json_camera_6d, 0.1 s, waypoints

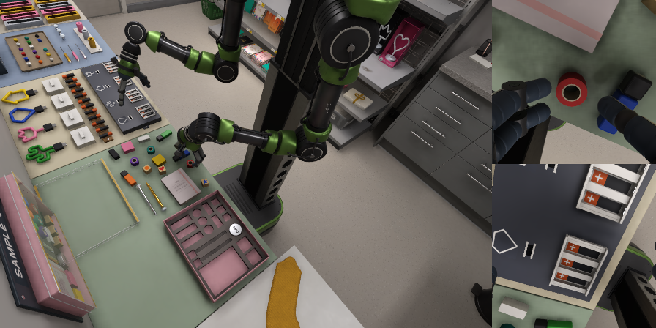R -463 -295 1080, -16 57 80, 44 -69 58, 126, tips 0 -75 146, 12 74 147, -12 74 147. L -218 -21 1012, -16 57 80, -86 -47 17, 38, tips 0 29 145, 12 -27 146, -12 -27 146. Base. Camera 1730, 16 -57 -80
{"right": {"position": [-0.463, -0.295, 1.080], "rotation": [-0.881, -0.449, 0.145, 0.444, -0.685, 0.577], "gripper": 0.126, "thumb": [0.000, -0.075, 0.146], "index": [0.012, 0.074, 0.147], "middle": [-0.012, 0.074, 0.147]}, "left": {"position": [-0.218, -0.021, 1.012], "rotation": [-0.476, 0.667, -0.573, -0.865, -0.474, 0.166], "gripper": 0.038, "thumb": [0.000, 0.029, 0.145], "index": [0.012, -0.027, 0.146], "middle": [-0.012, -0.027, 0.146]}, "base": [0.000, 0.000, 0.000]}

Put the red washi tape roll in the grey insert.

{"right": {"position": [-0.463, -0.295, 1.080], "rotation": [-0.883, -0.447, 0.142, 0.441, -0.688, 0.577], "gripper": 0.126, "thumb": [0.000, -0.075, 0.146], "index": [0.012, 0.074, 0.147], "middle": [-0.012, 0.074, 0.147]}, "left": {"position": [-0.221, -0.010, 1.027], "rotation": [-0.481, 0.662, -0.575, -0.861, -0.479, 0.169], "gripper": 0.036, "thumb": [0.000, 0.028, 0.145], "index": [0.012, -0.026, 0.146], "middle": [-0.012, -0.026, 0.146]}, "base": [0.000, 0.000, 0.000]}
